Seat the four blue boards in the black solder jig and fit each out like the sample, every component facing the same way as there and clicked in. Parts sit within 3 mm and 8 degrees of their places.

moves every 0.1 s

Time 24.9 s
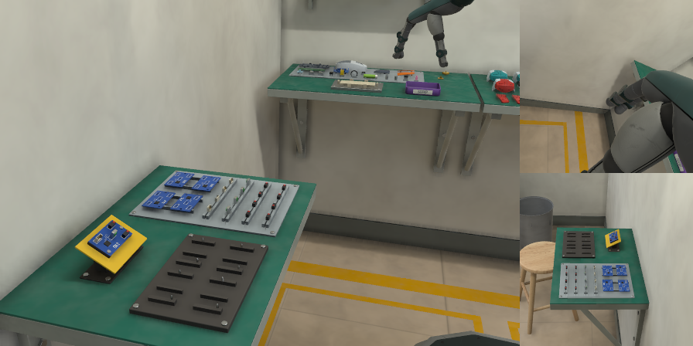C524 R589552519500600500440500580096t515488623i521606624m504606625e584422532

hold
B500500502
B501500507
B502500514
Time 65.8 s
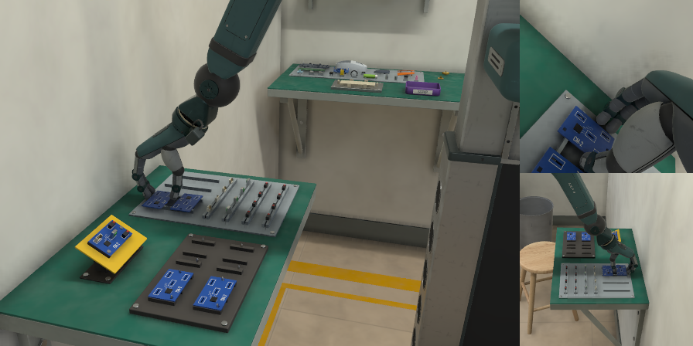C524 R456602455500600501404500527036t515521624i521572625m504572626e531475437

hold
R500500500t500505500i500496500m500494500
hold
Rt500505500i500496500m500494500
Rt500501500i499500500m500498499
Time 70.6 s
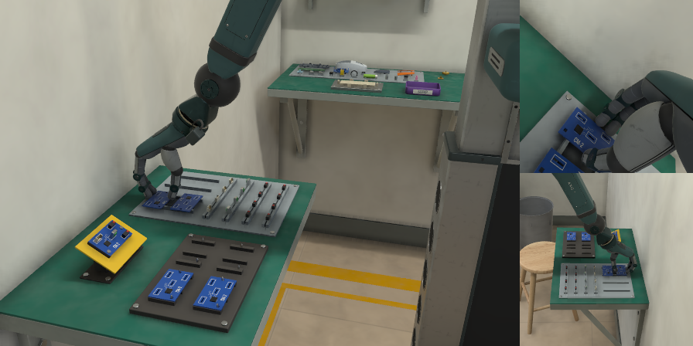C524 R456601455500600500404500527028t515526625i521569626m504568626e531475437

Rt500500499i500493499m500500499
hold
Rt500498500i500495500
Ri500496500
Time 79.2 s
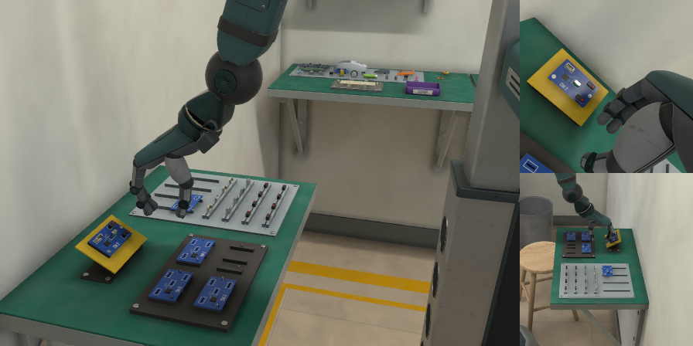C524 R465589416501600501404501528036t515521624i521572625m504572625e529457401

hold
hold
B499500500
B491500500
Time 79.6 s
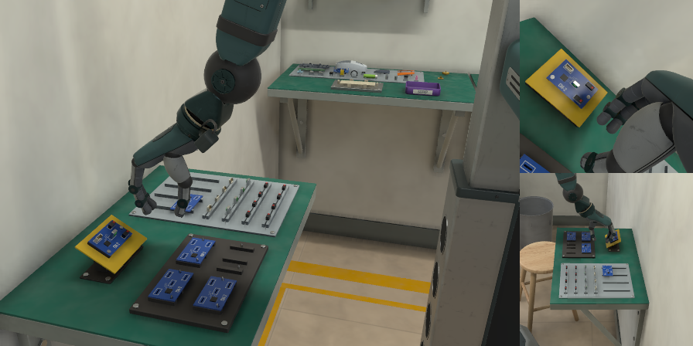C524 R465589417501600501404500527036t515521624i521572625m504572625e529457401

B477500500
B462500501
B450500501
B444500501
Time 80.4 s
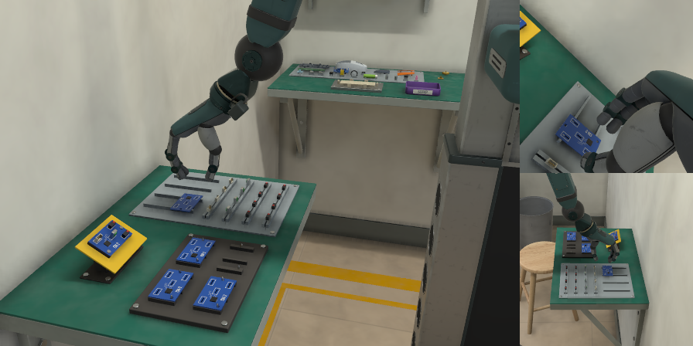C524 R474589450501600501404500527036t515521624i521572625m504572625e538457434

hold
hold
hold
hold
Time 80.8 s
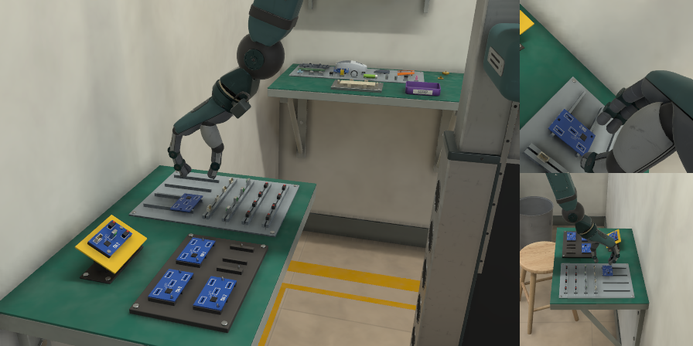C524 R474589451501600502404500527036t515521624i521572625m504572625e538457436

hold
hold
hold
R490516500499500500500
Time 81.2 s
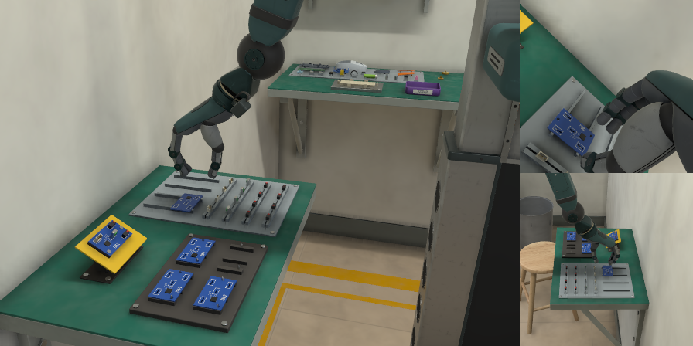C524 R474589452501600501404500527036t515521624i521572625m504572625e538457436

R482531499499501501500
R485531499
R494519499
R500509500
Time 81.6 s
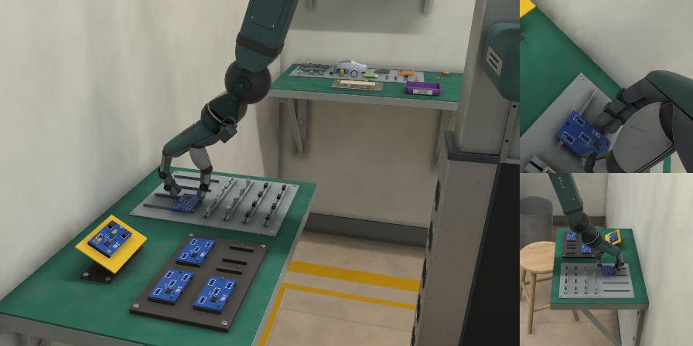C524 R469600452500600500404500527036t515521624i521572625m504572625e533467437

R501506500500500500500
hold
hold
Rm500501501
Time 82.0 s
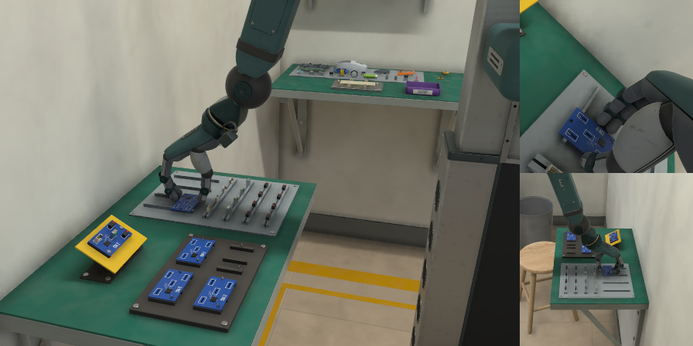C524 R469602452500600500404500527036t515521624i521572625m504571625e533469437

Rm500501501
Rt500504500i500495500m500496500
Rm500495500
Rt500504500i500495500m500495500
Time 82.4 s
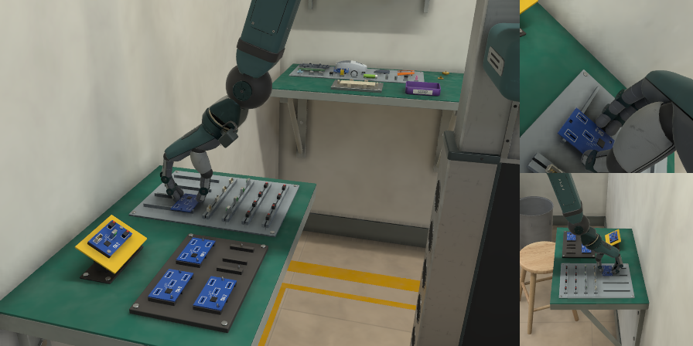C524 R469601452500600500404500527030t515524624i521569625m504569625e533469437

Rt500504500i500495500m500495500
Ri500495500m500495500
Rt500503500i500494500m500495500
Rt500499500i500494500m501500500
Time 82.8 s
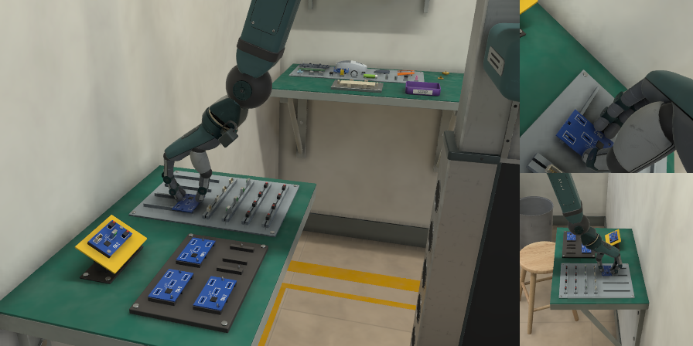C524 R469601452500600500404500527023t515525624i521563626m504564626e533469437

Ri500494500
Ri500494500m500501500
Rt500504500i500497499m499498500
Rt501509499i500496498m499497499
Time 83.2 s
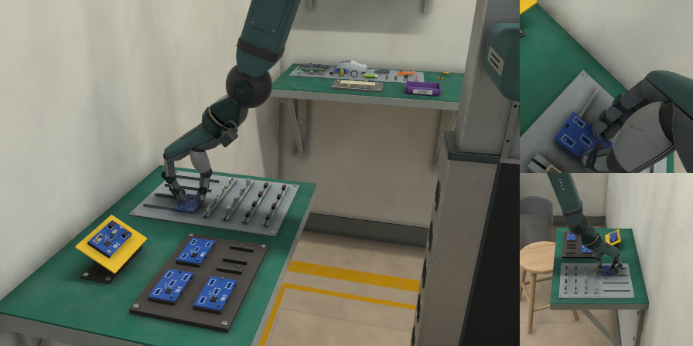C524 R469601452500600500404500527022t515524625i521559626m504564625e533469437

Rm500497499
hold
Rt501508498
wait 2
R500499500
R500497500
R499494500
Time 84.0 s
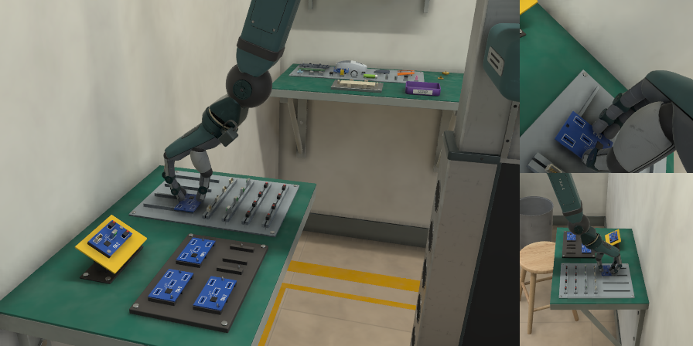C524 R469601452500600500404500527022t515525625i521560626m504564625e533468437

R500492500
R500486500
R500479500
R500473500
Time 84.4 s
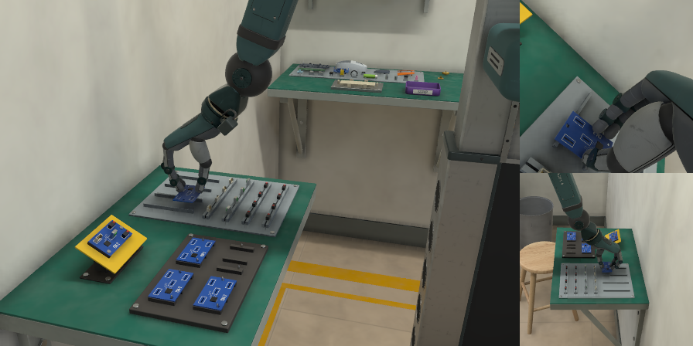C524 R469596452500600500404500527022t515525625i521560626m504564625e535463436

R501473499500499499500
R503483497503493495500
R504494495508484490500
R508500491512472483500
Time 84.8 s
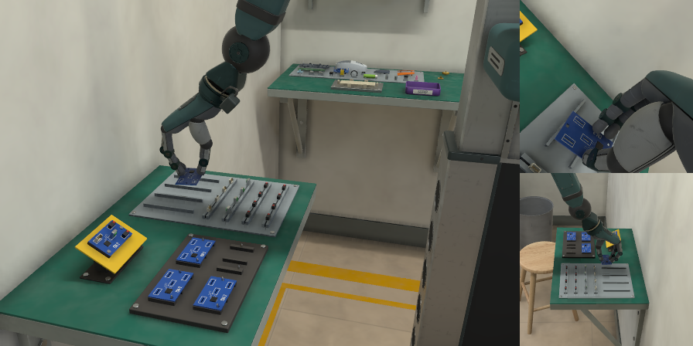C524 R470588451507600506402505517022t515525625i521560626m504564625e538457435

R512501488515462478500
R514501487514456476500
R516502487512454477500
R516502487509452478500
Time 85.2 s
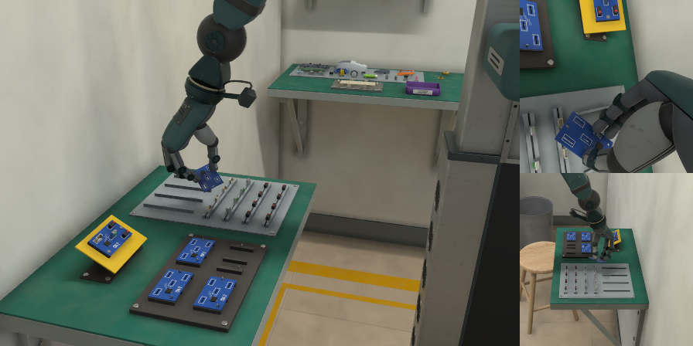C524 R477588447525590536415538464022t515525625i521560626m504564625e537457431

R517502487507451478500
R518501488504451479500
R518501489501451479500
R519501490498451479500
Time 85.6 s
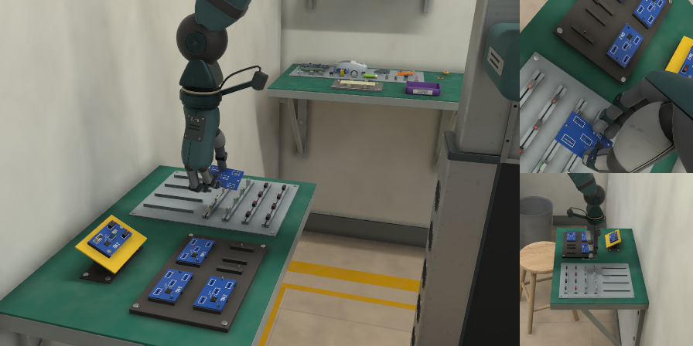C524 R484588443517580557472560425022t515525625i521560626m504564625e535460427

R519501491495452480500
R518500492491453481500
R518500492488454481500
R518500493485455482500
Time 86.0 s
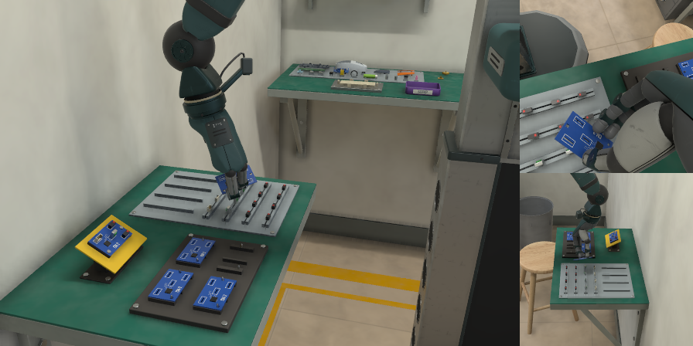C524 R490588440501583555535552422022t515525625i521560626m504564625e532464425

R517500493482457482500
R517500494479458482500
R515499494477461483500
R512500496480470487500
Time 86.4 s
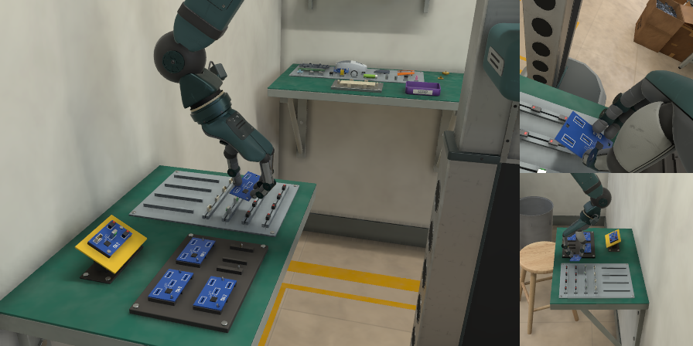C524 R498589435498597525589513456022t515525625i521560626m504564625e530469425

R508500497485480491500
R504500498492490495500
hold
R500500499
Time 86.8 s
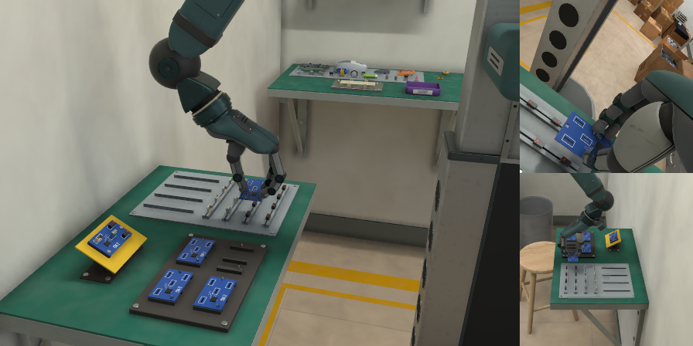C524 R500589434503599511596500473022t515525625i521560626m504564625e529471425

hold
B501500500
B509500500
B524500500
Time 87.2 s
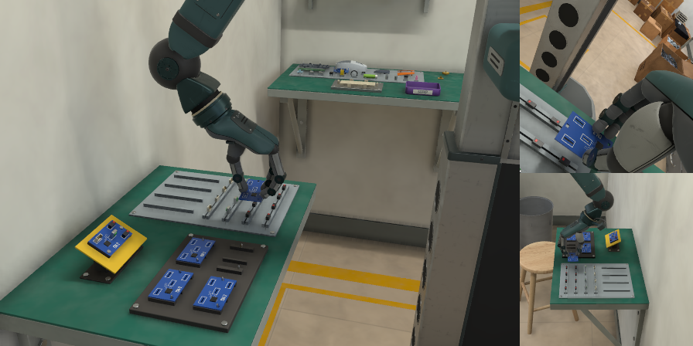C524 R500589433503599511596500473022t515525625i521560626m504564625e529471424

B540500500
B551500500
B555500500
B553500500
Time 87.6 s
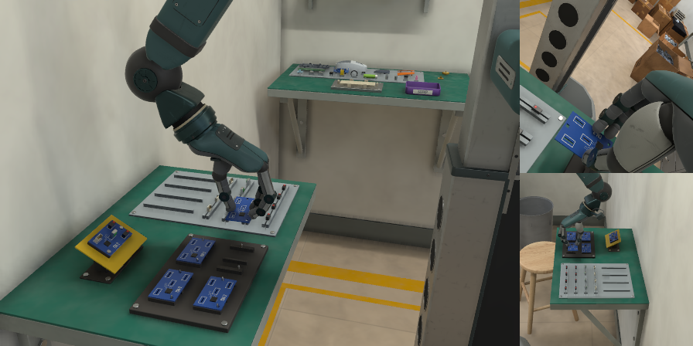C524 R495589414503599511596500473022t515525625i521560626m504564625e524471405

B545500500
B532500500
B515500500
R501500503
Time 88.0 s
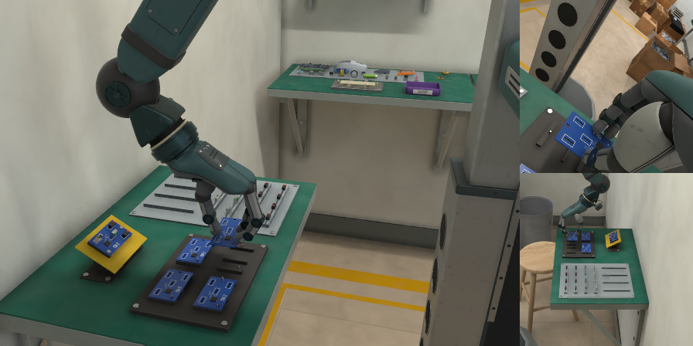C524 R491589400503599512596500473022t515525625i521560626m504564625e521471391

hold
hold
hold
hold
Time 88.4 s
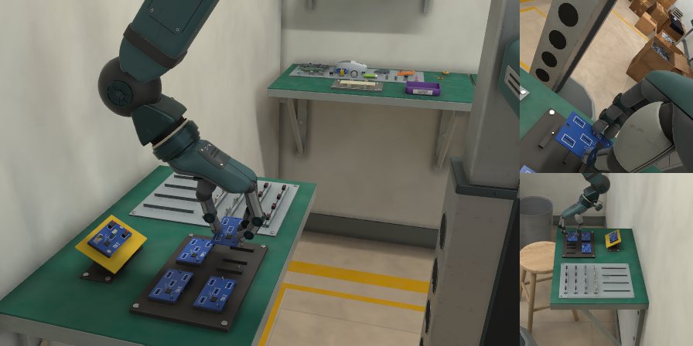C524 R492589401503599511596500473022t515525625i521560626m504564625e521471392

hold
R503513502501502499500
R506525503502504499500
R505524503502503499500
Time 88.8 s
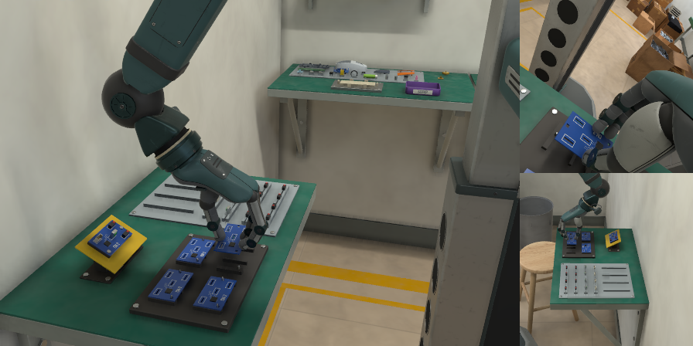C524 R493594402504599513595500470022t515525625i521560626m504564625e520475393

R502514501
R501506500
hold
hold
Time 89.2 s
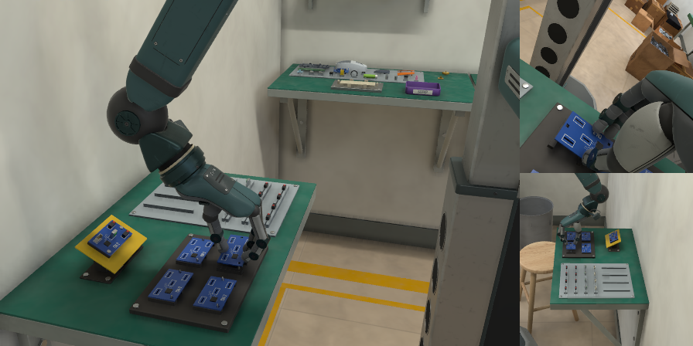C524 R493598402505599513595499469022t515525625i521560626m504564625e519478393

hold
R500500500
R499502500
R499504500
R500506500
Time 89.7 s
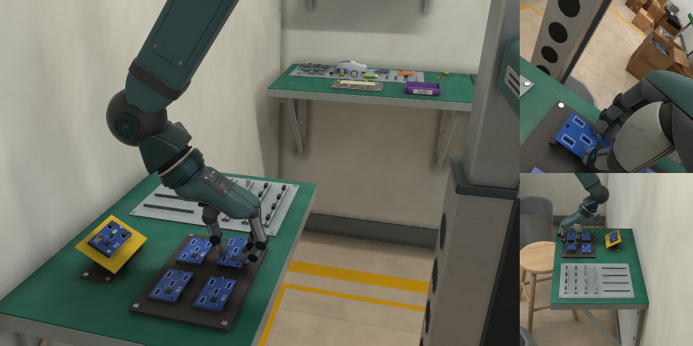C524 R493599402505599513595499469022t514525624i521560626m504564625e519479393

R501506500
R501506500
hold
R500502500
hold
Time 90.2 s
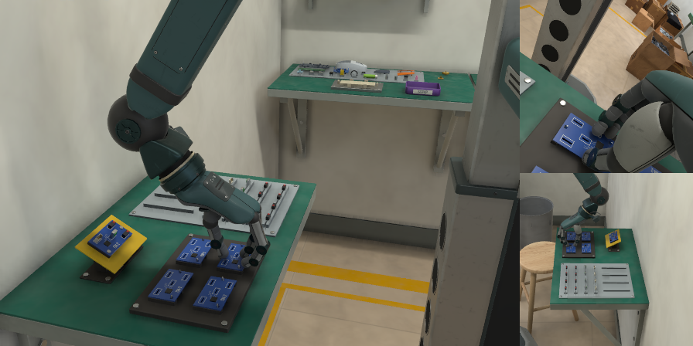C524 R493600402505599513595499469020t515526624i521555624m504565625e518481393

hold
Rt501506499i500501500m500498500
Rt501502499i500508501m500502500
Rt501497500i500514501m500506500
Rt500496500i500515501m500508500
Rt500495500
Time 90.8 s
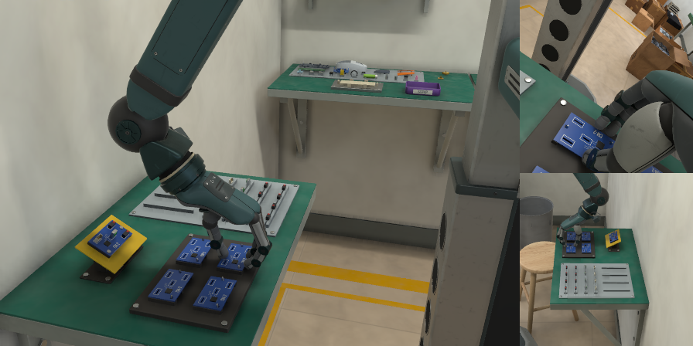C524 R493601402505599513595499469029t515525624i521568625m504570625e518481393

hold
Rt500496500
Rt500497501
R500497500t500497501
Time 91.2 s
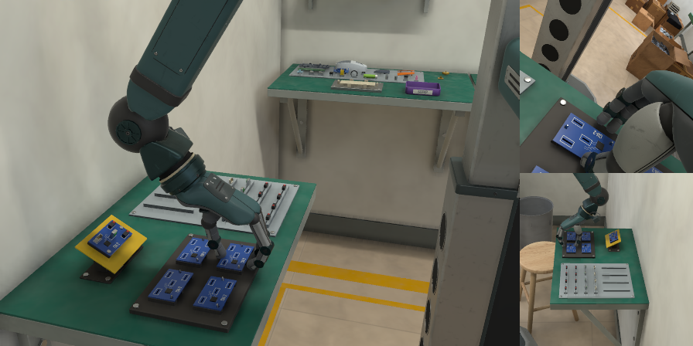C524 R493601402505599513595500469037t515521624i521572626m504573625e518481393

R500493500
R500485500t500501500
R500477500
R500477500t500502500
